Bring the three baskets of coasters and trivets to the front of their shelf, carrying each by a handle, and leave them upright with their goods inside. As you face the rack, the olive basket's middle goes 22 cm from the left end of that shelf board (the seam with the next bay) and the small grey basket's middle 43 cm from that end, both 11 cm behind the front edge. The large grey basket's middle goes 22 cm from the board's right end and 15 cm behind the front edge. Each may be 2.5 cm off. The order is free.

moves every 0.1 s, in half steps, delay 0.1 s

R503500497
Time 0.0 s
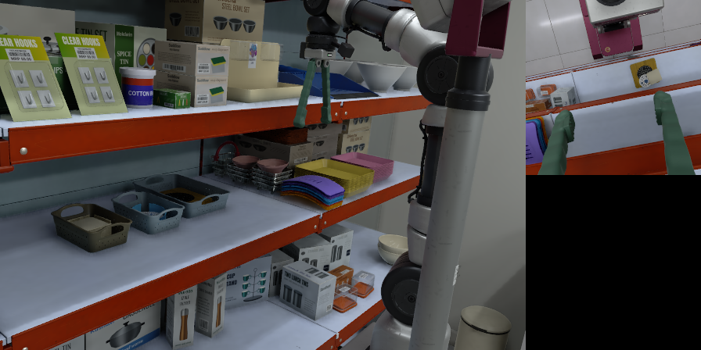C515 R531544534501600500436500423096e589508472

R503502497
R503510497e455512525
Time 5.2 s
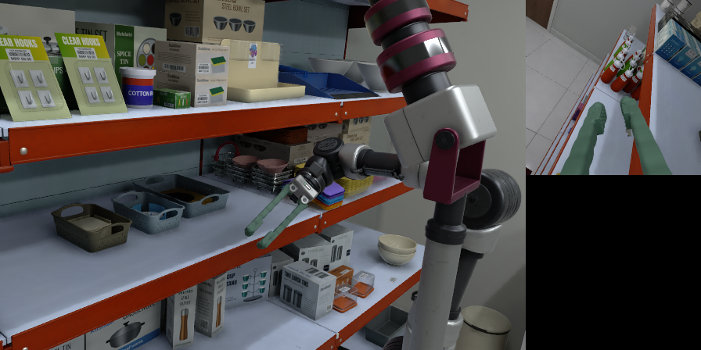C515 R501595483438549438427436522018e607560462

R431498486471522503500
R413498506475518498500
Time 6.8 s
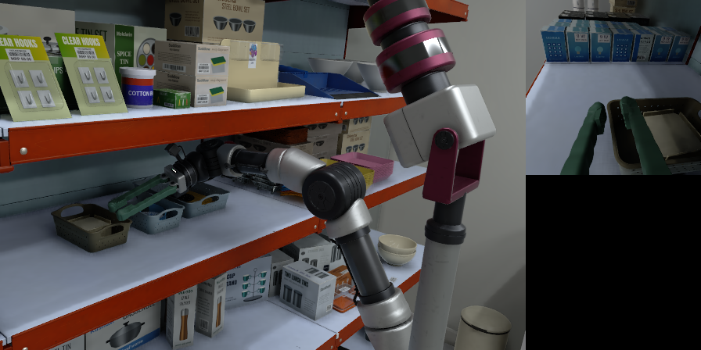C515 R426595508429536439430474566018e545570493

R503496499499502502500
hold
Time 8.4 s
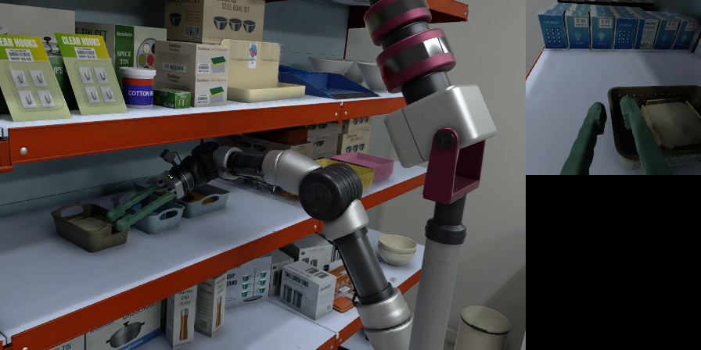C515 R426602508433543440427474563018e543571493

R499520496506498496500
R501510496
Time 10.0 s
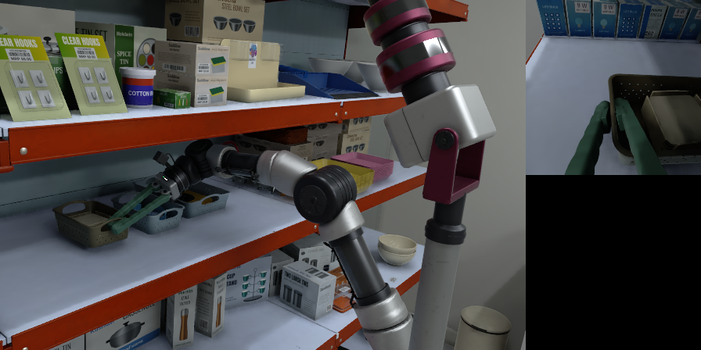C515 R425604508436549441425473560001e541572493

R503496497501500504500
hold
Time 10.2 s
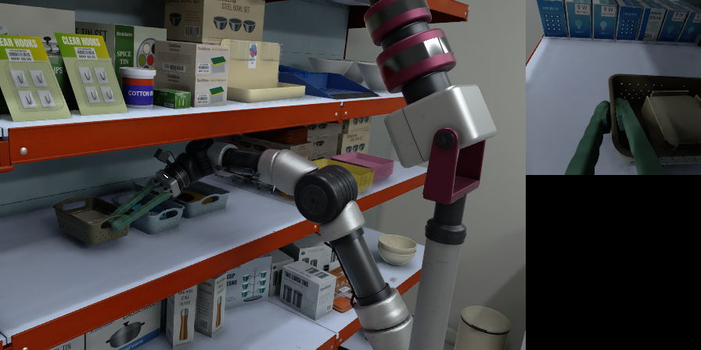C515 R425603508435549442425472560001e541572493

hold
R512498489
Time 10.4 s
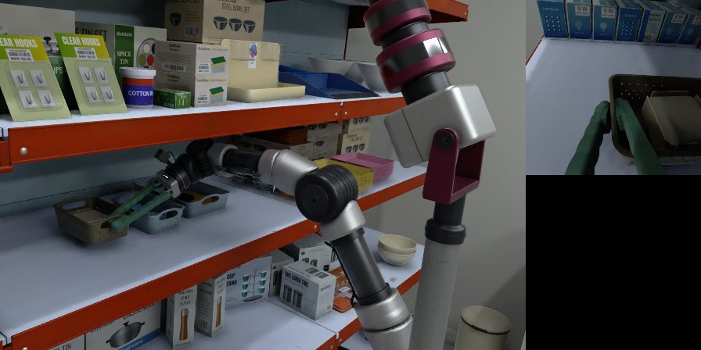C515 R425603508435548441425471560001e542572493

R522498478
R539498461502500501500
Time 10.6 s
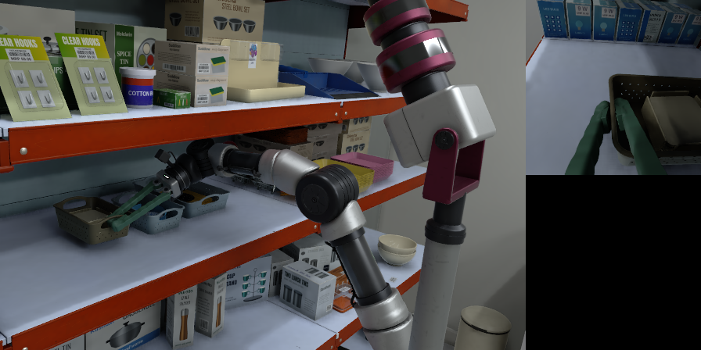C515 R425603507435548441425471560001e542571493

R551498446
R555496428502498501500
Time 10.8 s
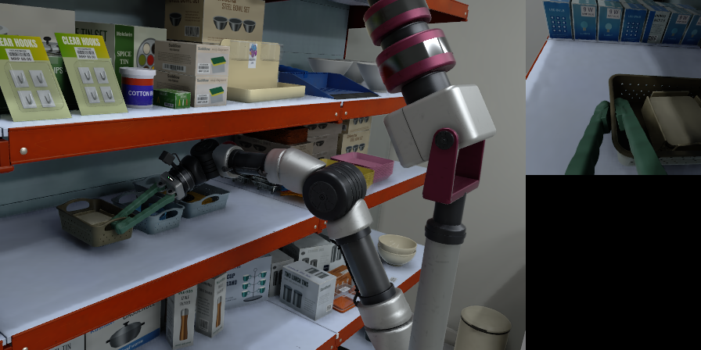C515 R429603504434548442425471560001e547569490

R552496417
R539498406
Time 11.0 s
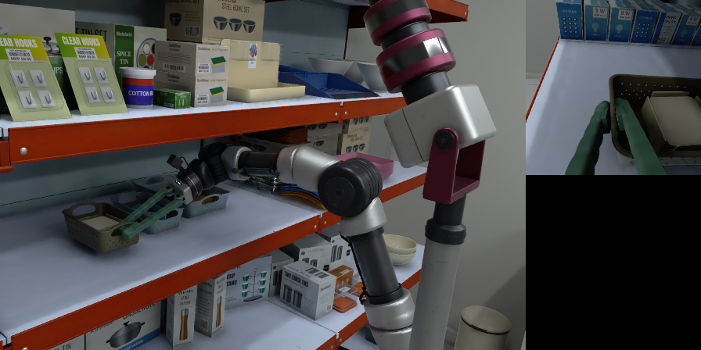C515 R434603496434548441425471560001e554565485

R524498402503496499500
R507498407
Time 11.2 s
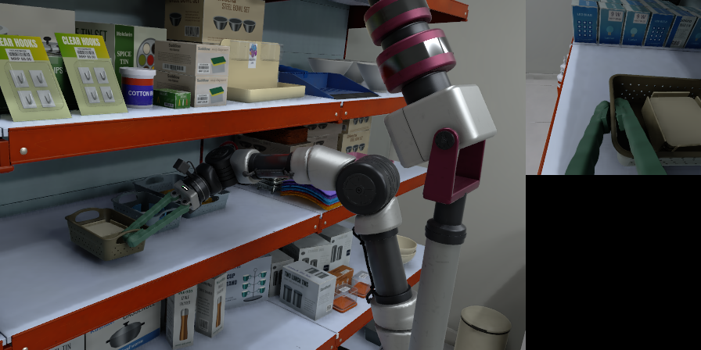C515 R439603487434547441425471560001e561562481

R494502420
R492510438
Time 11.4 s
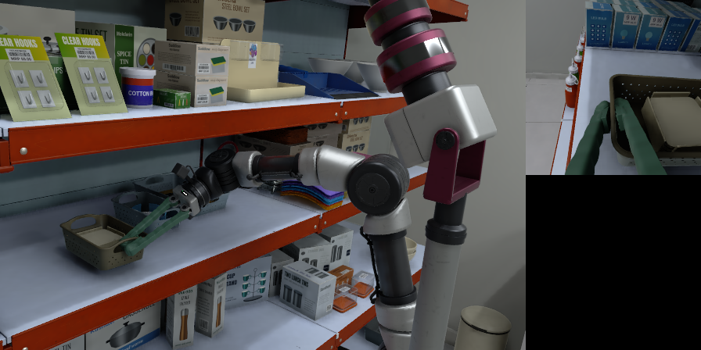C515 R439603477436549441424471558001e564561478

R496520458
R499520478
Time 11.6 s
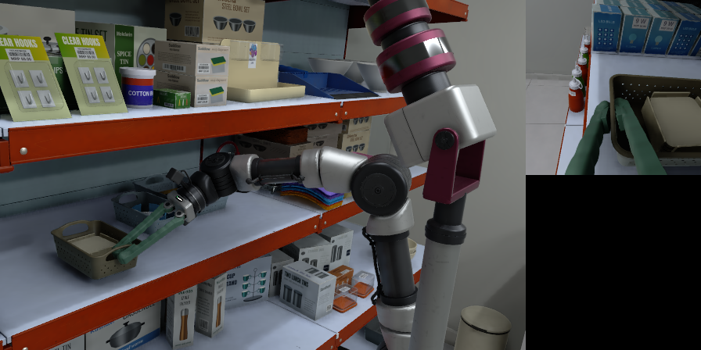C515 R438604470436549441424471558001e565561476

R501516492499500502512
hold
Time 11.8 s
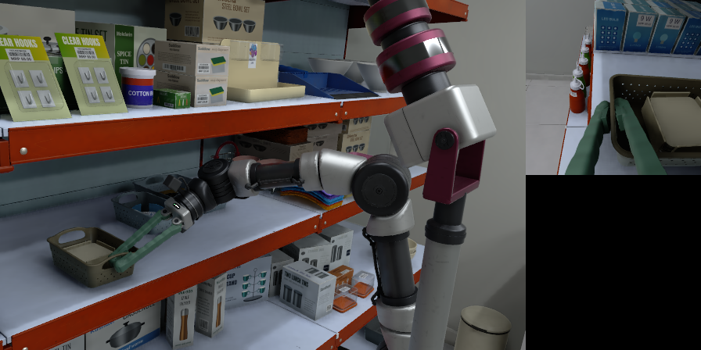C515 R437607467436548440424471558001e565561476

hold
R503500499
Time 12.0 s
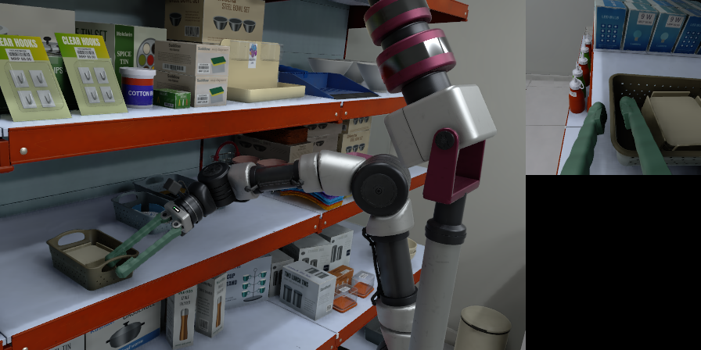C515 R437608467436548440424471558018e564561476

hold
hold
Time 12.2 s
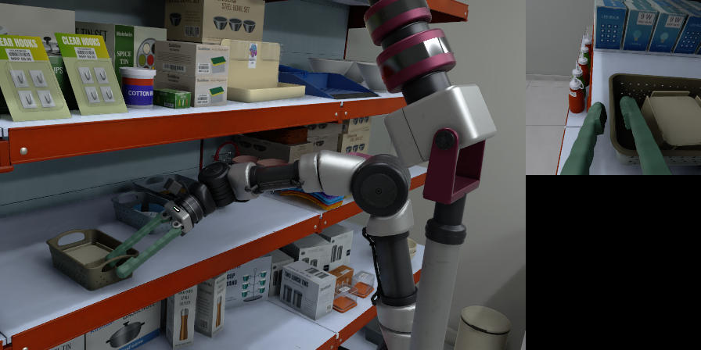C515 R437608467436548440424471558018e564561476

hold
R505482498497502503500
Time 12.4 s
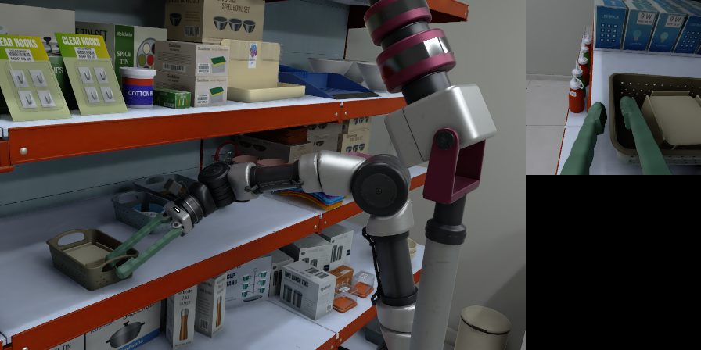C515 R437608467436548440424471558018e564561476

R511464500492506506500
R518444515485512507500
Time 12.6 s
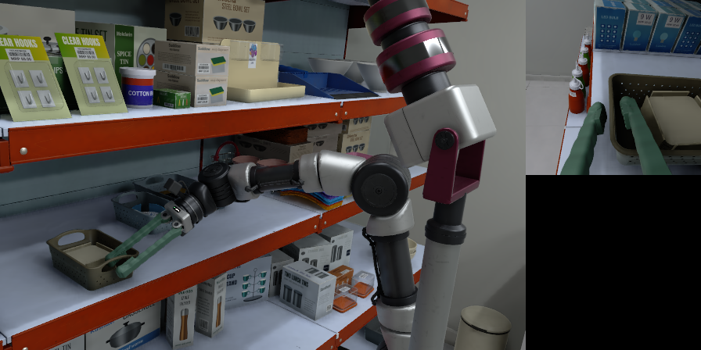C515 R437607467435547440425471559018e565561476

R520434533481514510500
R521454562487508508500
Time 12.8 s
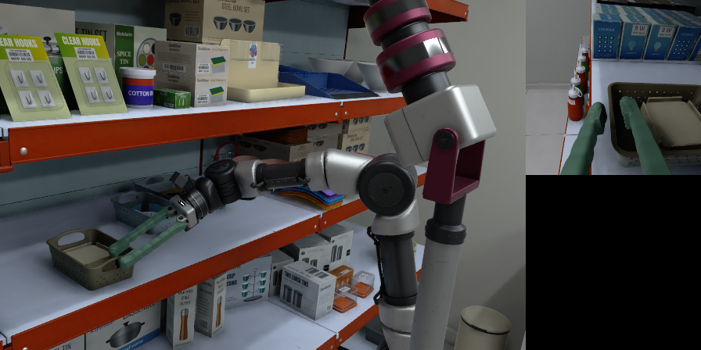C515 R439601469431542441428472564018e569560475

R518480587494504504500
R516496599
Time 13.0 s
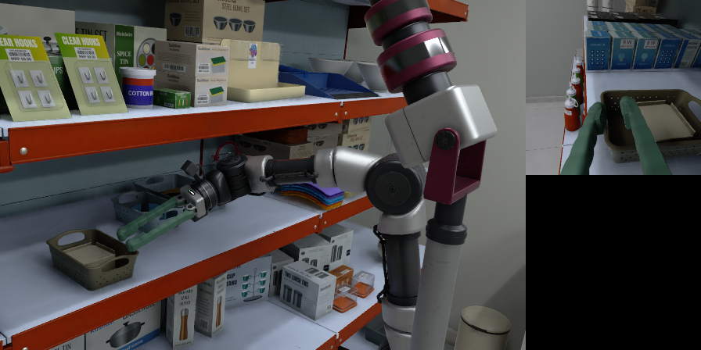C515 R441596475428536441431473568018e571559476

R517498601e430518541
R519498602500502500500
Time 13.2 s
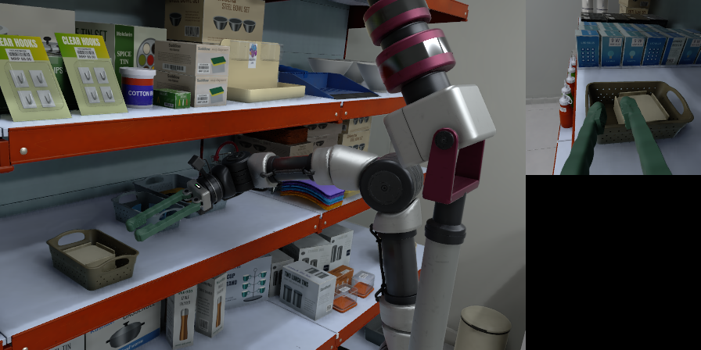C515 R443595486427535442432473569018e569560478

R516500599
R516500599
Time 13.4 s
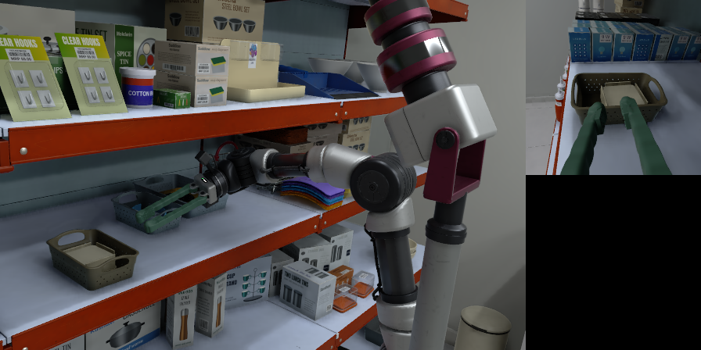C515 R445595497427536442433473569018e565561481

R518500600
R518500600500502500500
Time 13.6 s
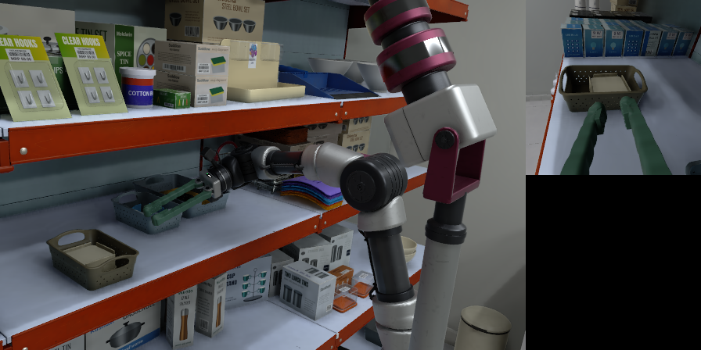C515 R446595508427536442433473569018e561562485

R517498597
R517498591
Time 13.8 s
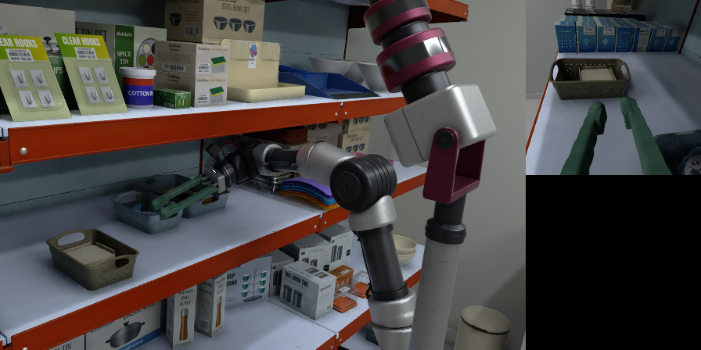C515 R448596519427536443433474569018e558564491

R515500579
R511500555500502500500
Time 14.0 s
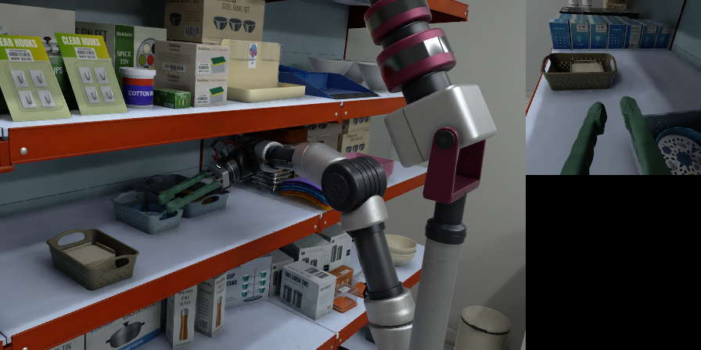C515 R450596529426536443433474569018e554567496

R508498530
R505498510
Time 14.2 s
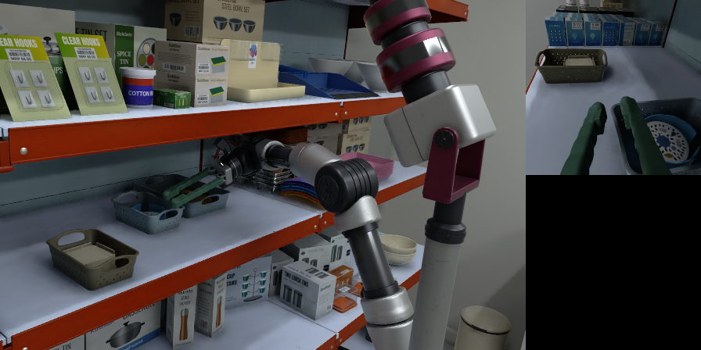C515 R451596537426536443433474570018e552569501

R503498503
hold
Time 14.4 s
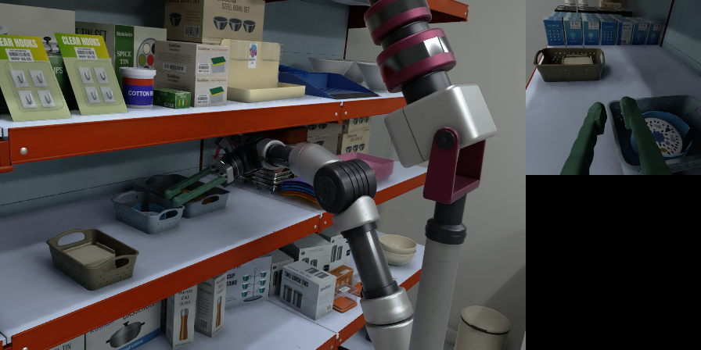C515 R451596538426536443433474570018e552570502

hold
hold
